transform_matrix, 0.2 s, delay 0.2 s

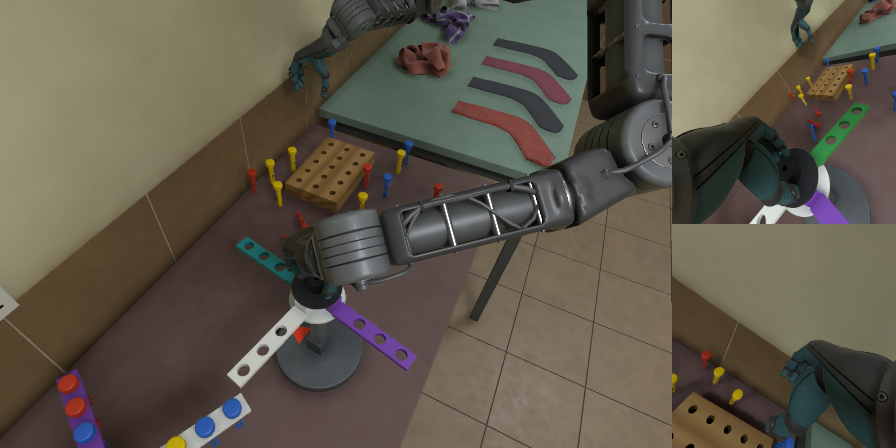R 282 -210 248, 0 0 -100, 57 -82 0, 60, tips 15 9 124, 21 84 125, 4 84 125, -12 85 122. L 509 324 248, 0 1 -100, -13 99 1, 40, tips 15 -19 124, 23 -74 126, 6 -75 125, -10 -40 66. Base. Camera 661 676 797, -31 -60 -74, -90 45 2
right matrix: 0.821 0.571 -0.002 0.282 0.571 -0.821 0.005 -0.210 0.001 -0.005 -1.000 0.248; gripper: 0.060; thumb: 0.015 0.009 0.124; index: 0.021 0.084 0.125; middle: 0.004 0.084 0.125; ring: -0.012 0.085 0.122
left matrix: -0.991 -0.133 -0.003 0.509 -0.133 0.991 0.006 0.324 0.002 0.007 -1.000 0.248; gripper: 0.040; thumb: 0.015 -0.019 0.124; index: 0.023 -0.074 0.126; middle: 0.006 -0.075 0.125; ring: -0.010 -0.040 0.066
base: 0.000 0.000 0.000

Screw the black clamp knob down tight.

right matrix: 0.821 0.570 -0.001 0.282 0.570 -0.821 0.004 -0.210 0.001 -0.004 -1.000 0.248; middle: 0.004 0.085 0.125; ring: -0.013 0.085 0.122
left matrix: -0.580 -0.815 -0.004 0.508 -0.815 0.580 0.006 0.322 -0.003 0.006 -1.000 0.248; middle: 0.006 -0.074 0.125
